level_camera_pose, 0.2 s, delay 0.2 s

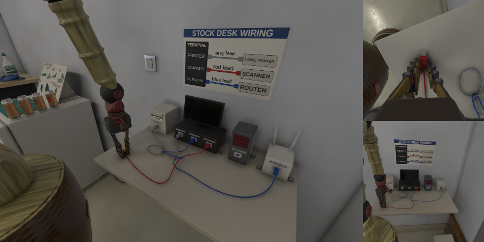R -255 464 577, 0 100 0, 77 0 63, 17. Base. Camera 483, 0 47 88, 100 -1 0
R436616394500600500577500563017 B500500500

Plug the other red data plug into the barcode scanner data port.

R437614394500600500578500563009
